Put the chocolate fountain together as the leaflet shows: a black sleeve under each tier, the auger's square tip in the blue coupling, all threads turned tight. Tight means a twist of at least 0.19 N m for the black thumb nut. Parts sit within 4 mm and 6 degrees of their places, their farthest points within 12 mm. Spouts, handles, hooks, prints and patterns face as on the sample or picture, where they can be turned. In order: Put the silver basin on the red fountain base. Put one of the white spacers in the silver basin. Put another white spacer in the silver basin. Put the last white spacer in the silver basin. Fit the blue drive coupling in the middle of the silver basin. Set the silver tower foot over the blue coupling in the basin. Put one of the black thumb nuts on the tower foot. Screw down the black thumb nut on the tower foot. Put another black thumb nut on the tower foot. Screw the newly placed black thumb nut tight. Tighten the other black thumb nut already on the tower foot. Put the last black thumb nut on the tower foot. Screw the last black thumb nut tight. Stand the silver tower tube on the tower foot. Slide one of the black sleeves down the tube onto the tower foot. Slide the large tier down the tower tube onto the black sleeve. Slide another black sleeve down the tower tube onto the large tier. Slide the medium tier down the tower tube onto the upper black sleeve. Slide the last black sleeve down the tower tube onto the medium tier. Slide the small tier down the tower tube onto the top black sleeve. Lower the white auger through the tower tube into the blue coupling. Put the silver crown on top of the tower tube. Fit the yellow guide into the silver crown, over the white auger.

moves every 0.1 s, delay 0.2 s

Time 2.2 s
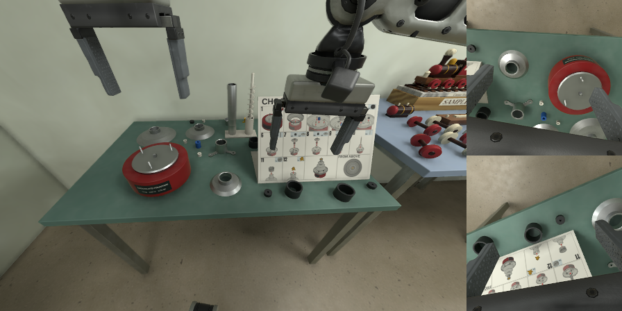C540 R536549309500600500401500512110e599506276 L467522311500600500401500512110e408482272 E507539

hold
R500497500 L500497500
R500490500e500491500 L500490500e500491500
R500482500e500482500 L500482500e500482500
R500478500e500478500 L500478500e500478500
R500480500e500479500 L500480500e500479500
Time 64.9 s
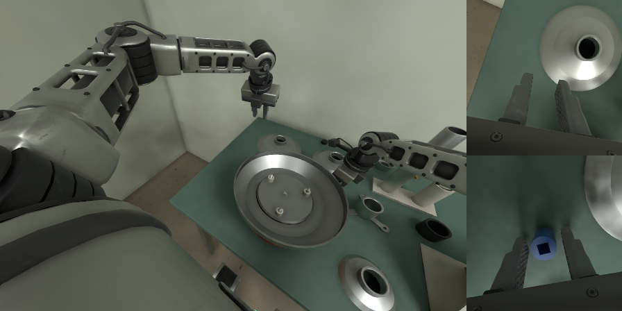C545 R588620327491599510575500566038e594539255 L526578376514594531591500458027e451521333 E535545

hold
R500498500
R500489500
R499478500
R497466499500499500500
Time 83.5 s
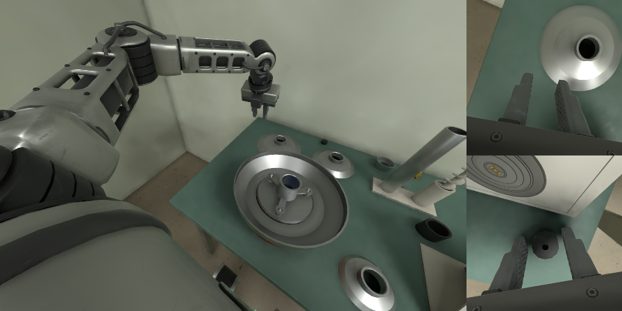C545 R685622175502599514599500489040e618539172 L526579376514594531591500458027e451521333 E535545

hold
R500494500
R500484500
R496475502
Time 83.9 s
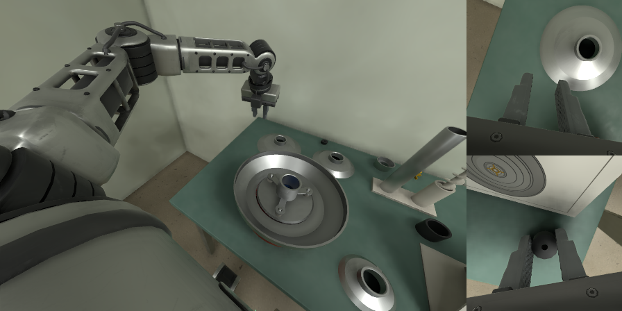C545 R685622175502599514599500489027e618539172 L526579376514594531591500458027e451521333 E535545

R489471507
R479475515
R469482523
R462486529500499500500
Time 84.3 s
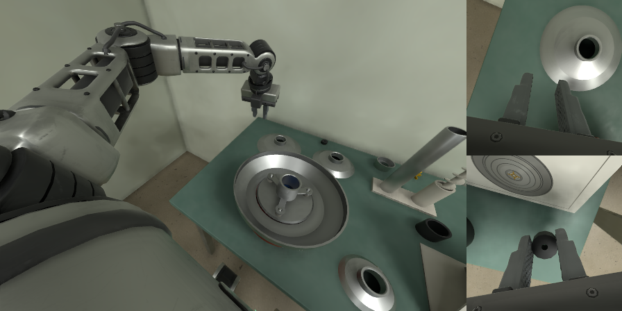C545 R683613177502599514599500489027e615534163 L526579376514594531591500458027e451521333 E535545

R457487533e478503472
R453488535
R451489535
R451489536
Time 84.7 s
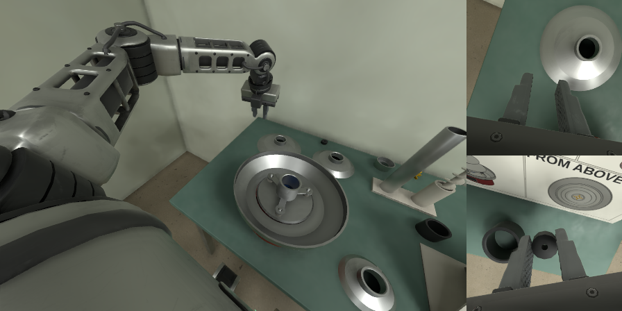C545 R668606188503599514599499490027e604535148 L526579376514594531591500458027e451521334 E535545

R451489536
R451490536500499501500
R451490536e499502499
R451489536
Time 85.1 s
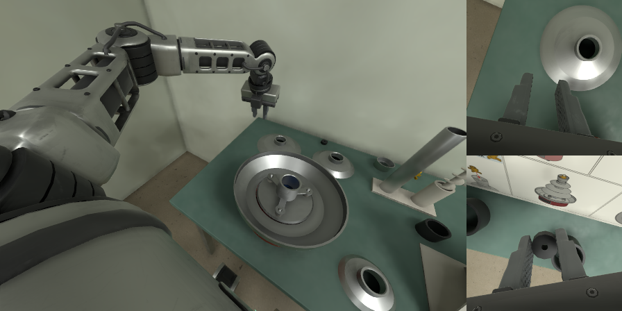C545 R648601203503599514599499490027e599535142 L526579376514594531591500458027e451521334 E535545

R452489536
R452489535
R452489535
R452489535501499501500
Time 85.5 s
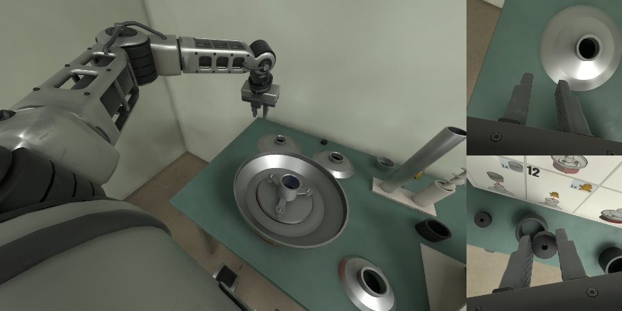C545 R627596219503599514600499490027e601535144 L526579376514594531591500458027e451521334 E535545

R452489535
R453489535
R453489536
R452488536e526487558
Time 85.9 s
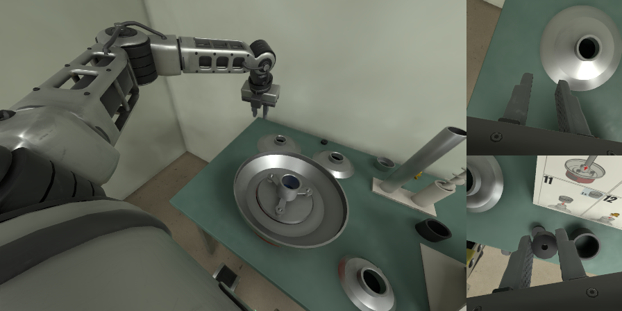C545 R606591233502599514600499491027e609533154 L526579376514594531591500458027e451521334 E535545

R452489535500500501500e522483565
R453490535e515482572
R452491535e508484575
R452492536e499484577
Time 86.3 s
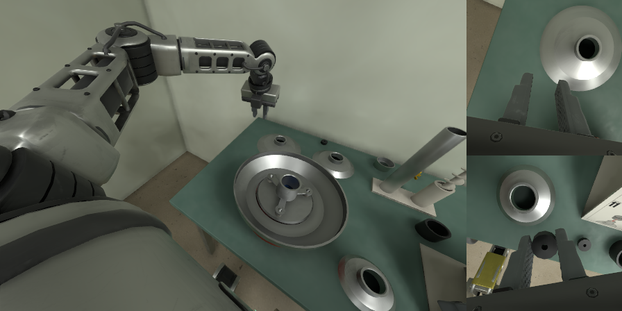C545 R586586249502599514600499492027e620527178 L526579376514594531591500458027e451521334 E535545

R451494536500499500500
R451496536
R451498535
R451498536
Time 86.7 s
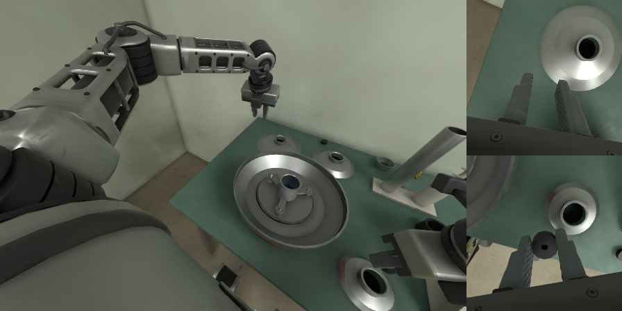C545 R565583264502599514600499492027e620520212 L526579376514594531591500458027e451521334 E535545

R451499536
R454501534e464498549
R460504530e466499539
R470507523
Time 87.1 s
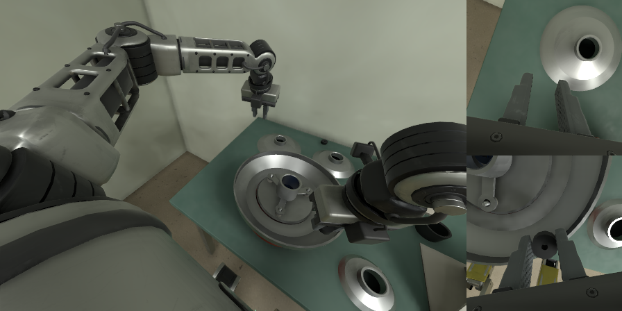C545 R544582279502599513600499492027e607519240 L526579376514594531591500458027e451521333 E535545

R483512514
R493513506
R498507502
hold
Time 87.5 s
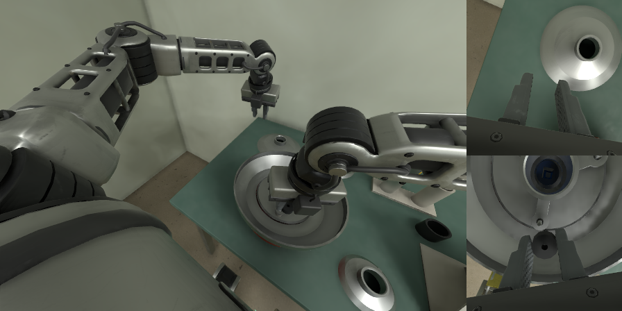C545 R531585289502599514600499492027e595520253 L526579376514594531591500458027e451521333 E535545

R500500500
hold
R501501502
R501503507500499501500
R501506509
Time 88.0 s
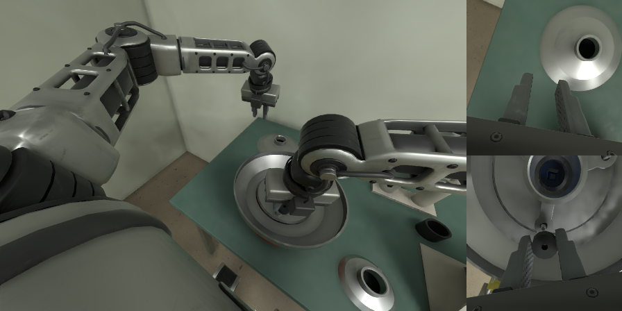C545 R530587289502599514600499492027e595521254 L526579376514594531591500458027e451521334 E535545

R501508506
R500510502
R499510500
R500508500
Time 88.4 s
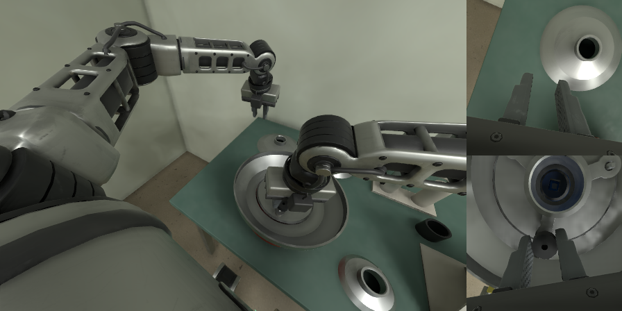C545 R531589292501599514600500493027e594523254 L526579376514594531591500458027e451521333 E535545

hold
hold
hold
R501502500500500500510
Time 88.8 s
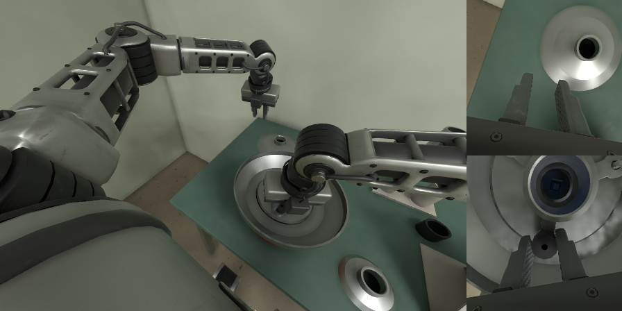C545 R530592292501599514600500493027e594524255 L526579376515594531591500458027e451521334 E535545

R501502500500500500505
hold
hold
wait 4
R499495499
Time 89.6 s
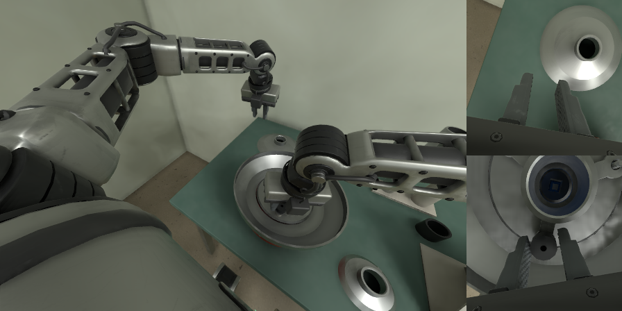C545 R531593292501599514600500493032e594525254 L526579376514594531591500458027e451521333 E535545

R499485498
R500479497500498500500
R501480495500493500500
R500486493499485500500
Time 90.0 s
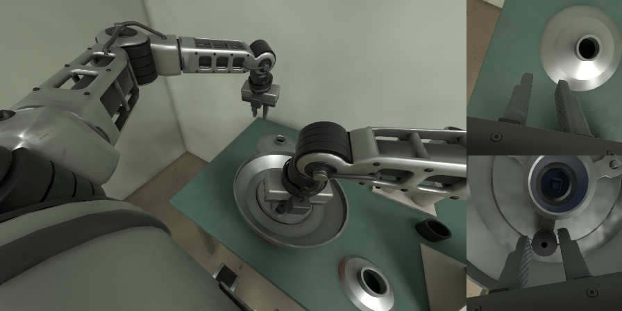C545 R530590292501599514600500493032e594523254 L526579376514594531591500458027e451521333 E535545

R500493492499475500500
R501498490499466500500
R502500487498457499500
R502499484498450499500
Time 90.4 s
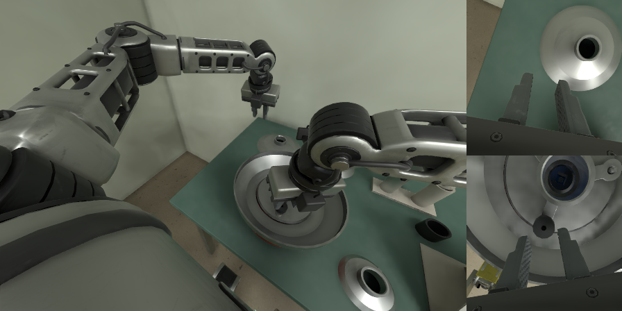C545 R531584289498599513599500515032e597521252 L526579376515594531591500458027e451521333 E535545

R502499483499447499500
R502499483499446498500
R503499484499446498500e505500495
R503499485500446498500
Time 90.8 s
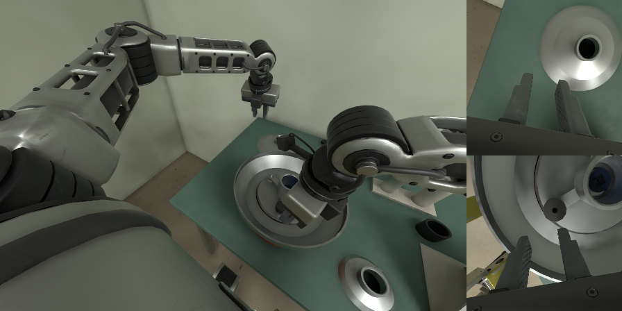C545 R531583283492599507566500575032e601523248 L526579376515594531591500458027e451521333 E535545

R503499488500446498500
R501499493500446498500
R500499500501446498500
R499499506501445498500
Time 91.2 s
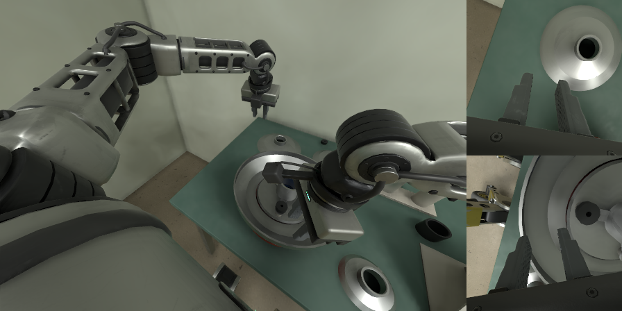C545 R533583276492600500492500600032e603523247 L526579376514594531591500458027e451521334 E535545

R499499512501445498500
R498499516501446499500
R498499517502446499500e490498509
R498499517503446499500
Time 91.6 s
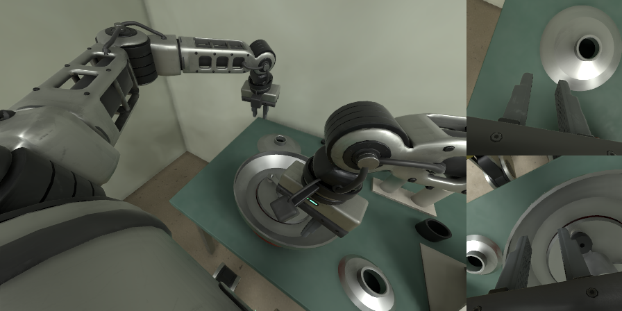C545 R532582279497600496423500563032e600525250 L526579376514594531591500458027e451521334 E535545

R497498517503446500500
R497498517502450500500
R497499515502456500500
R498501511501464500500
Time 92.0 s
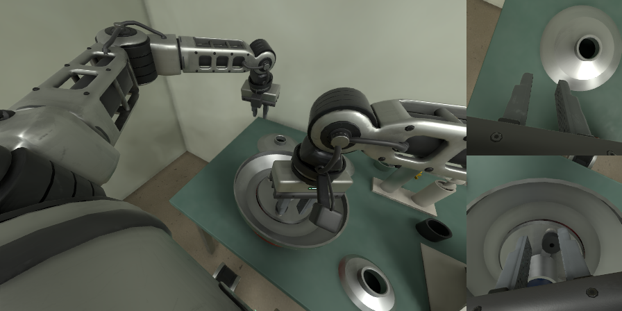C545 R531581286500600498401500489032e596525254 L526578376514594531591500458027e451521333 E535545

R499503508501474501500
R499508505501484501500
R500514503501492500500
R500515501
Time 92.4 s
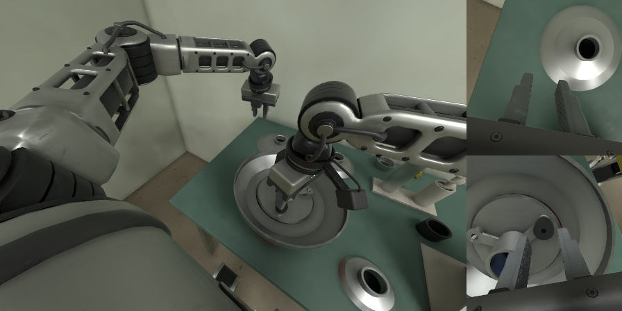C545 R530582291500600500420500440032e593527255 L526578376514594531591500458027e451521333 E535545

R500509500
R500502499500500500500
R500500500
hold
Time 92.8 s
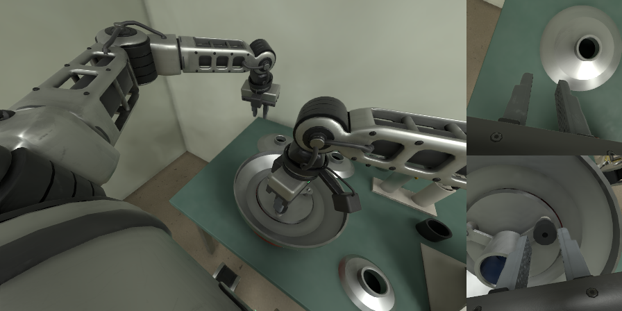C545 R530587292500600500425500434032e593529256 L526578376514594531591500458027e451521333 E535545

R500501500500502500500
R500504500500506500500
R500507500500510500500
R500510500499514500500
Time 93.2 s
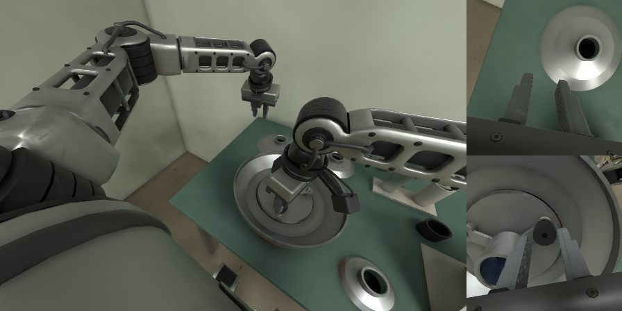C545 R530587292500600500424500435032e593529256 L526578376514594531591500458027e451521333 E535545

R500510500499514500500
R500508500500512500500
R500505500500508500500
hold
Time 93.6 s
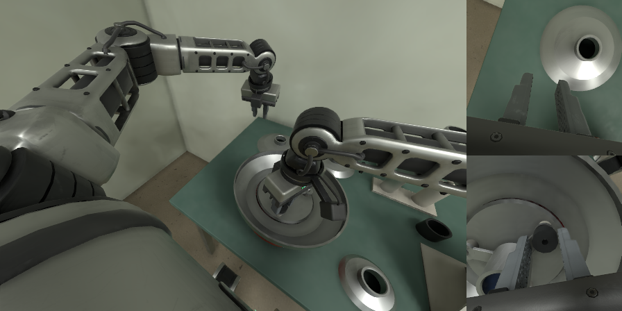C545 R530591292500600500413500451032e593531256 L526578376514594531591500458027e451521333 E535545

hold
R500500500
hold
R500500500500500500469
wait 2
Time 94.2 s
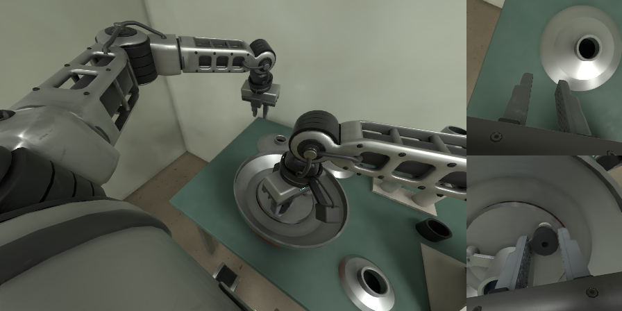C545 R530592292500600499411500455032e593532256 L526578376514594531591500458027e451521333 E535545

hold
R501500501500511500500
R501500501500532500500
R501500501500549500500
